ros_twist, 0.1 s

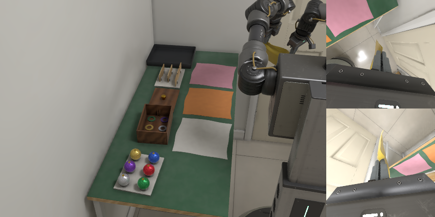R 627 56 242, 33 13 -93, -74 65 -17, 2. L 744 190 242, 33 12 -94, 74 -65 17, 3. Base. Camera -1070 303 1120, 77 21 -61, 24 -97 -4

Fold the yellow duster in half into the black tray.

right_twist: {linear: {x: -0.001, y: 0.007, z: 0.005}, angular: {x: 0.00, y: 0.00, z: 0.00}}
right_gripper: {position: 0.000}
left_twist: {linear: {x: 0.001, y: 0.009, z: -0.005}, angular: {x: 0.02, y: -0.01, z: 0.08}}
left_gripper: {position: 0.006}
cmd_vel: {linear: {x: 0.212, y: 0.003}, angular: {z: 0.32}}
